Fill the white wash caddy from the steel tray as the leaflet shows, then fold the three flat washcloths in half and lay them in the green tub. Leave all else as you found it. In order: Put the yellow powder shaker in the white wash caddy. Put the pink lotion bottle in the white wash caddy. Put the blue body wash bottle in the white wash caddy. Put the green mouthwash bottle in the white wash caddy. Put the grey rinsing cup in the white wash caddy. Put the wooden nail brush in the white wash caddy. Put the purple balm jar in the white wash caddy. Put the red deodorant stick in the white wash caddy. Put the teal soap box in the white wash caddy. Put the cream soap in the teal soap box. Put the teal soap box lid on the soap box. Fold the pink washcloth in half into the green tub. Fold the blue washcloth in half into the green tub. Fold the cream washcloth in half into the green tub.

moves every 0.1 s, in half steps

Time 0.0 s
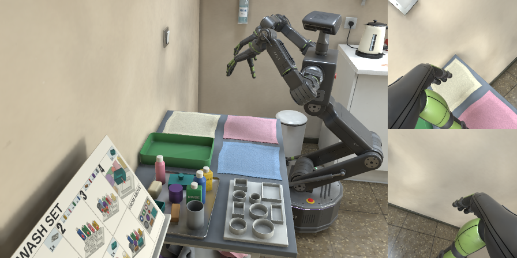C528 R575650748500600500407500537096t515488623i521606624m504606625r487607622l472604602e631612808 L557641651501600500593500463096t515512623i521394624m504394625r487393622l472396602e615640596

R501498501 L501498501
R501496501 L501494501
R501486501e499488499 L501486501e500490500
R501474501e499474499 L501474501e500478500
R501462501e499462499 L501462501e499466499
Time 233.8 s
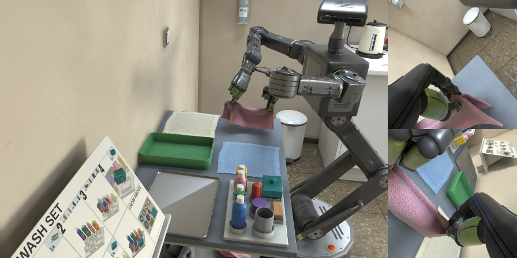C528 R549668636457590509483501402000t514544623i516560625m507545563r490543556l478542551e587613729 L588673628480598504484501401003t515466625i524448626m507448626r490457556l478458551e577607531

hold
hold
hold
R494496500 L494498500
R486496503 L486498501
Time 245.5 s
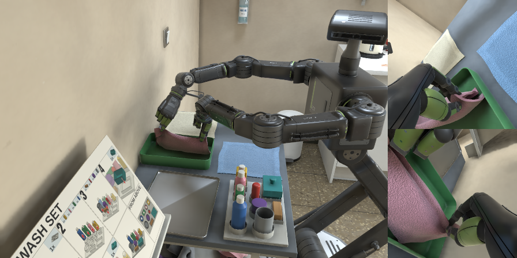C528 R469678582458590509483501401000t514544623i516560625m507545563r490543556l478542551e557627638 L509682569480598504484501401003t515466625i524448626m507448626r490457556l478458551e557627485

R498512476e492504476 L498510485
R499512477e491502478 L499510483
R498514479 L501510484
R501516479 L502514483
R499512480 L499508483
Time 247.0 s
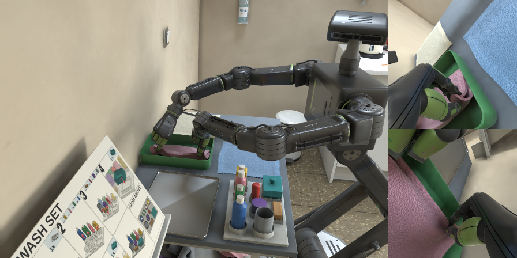C528 R466692566458590509483501401000t514544623i516560625m507545563r490543556l478542551e553634623 L507694557480598504484500401003t515466625i524448626m507448626r490457556l478458551e559633478

R501514482 L501512487
R501516482 L501512487
R501514484 L500510489
R501510487 L500508492
R501506490 L501506493
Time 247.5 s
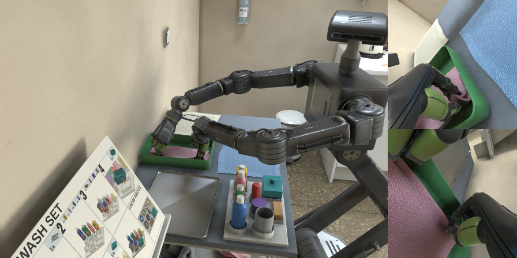C528 R465697562458590509483501401000t514544623i516560625m507545563r490543556l478542551e552637617 L506697555480598504484500401003t515466625i524448626m507448626r490457556l478458551e560635477

R501504493 L501504496
hold
hold
hold
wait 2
R506498503 L503498500
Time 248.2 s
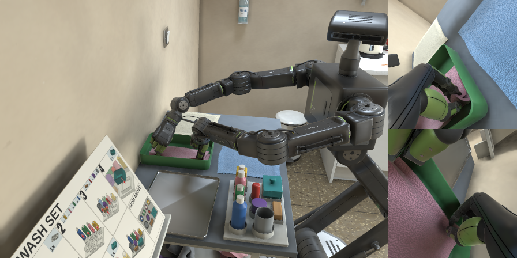C528 R465697561457590508483501401000t514544623i516560625m507545563r490543556l478542551e552638616 L506697554480598504484500401003t515466625i524448626m507448626r490457556l478458551e560636477

hold
hold
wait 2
R504496501t503512495
R504494504t502505498i501491497m500500502r500499502l500499501 Lt501486495i498504498m499504496r500501502l500501501
R503494506t501492500i500500499m500499504r500498505l501498505 Lt501498498i500491500m500493498r500501504l501503503
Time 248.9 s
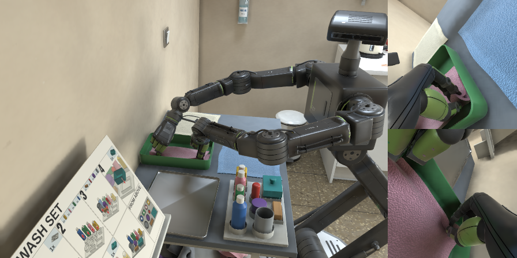C528 R465697562457590509483501401000t514543623i516559625m507545564r490543557l478541552e552638617 L506697554480598504484500401004t515466625i524447626m507446626r490458557l478459552e560636477

R503494506t501483501i499507500m500497508r500496507 Lt500507499i500485500m500486499r500503507l501502507
Rt501482501i499510501m499499509r500498507l501499506 Lt500509500i500486499m500486500r500502507
R504494504t500488501i499508501l500499504 Lt500509501r500501505l500500504
Ri500503501r500501503 Lt500504500m500497500
R504496504t500499500m500500502r500500502 L503496500t500501500i500499500r500500502l500500501
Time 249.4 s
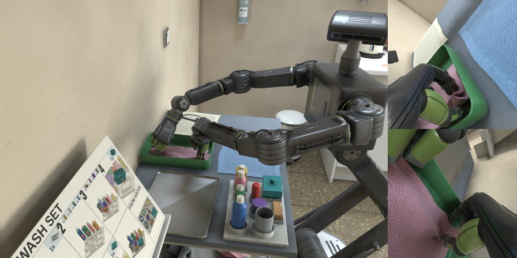C528 R466696563457590509483501401016t515525624i515569626m506543573r490540565l478539559e553637618 L506698554480598504484500401028t515475624i524432625m507431625r490460565l479461559e560636477

R504496501m500500501
Li500501500
hold
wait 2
R503492500 L503492500
R504486501 L503486500
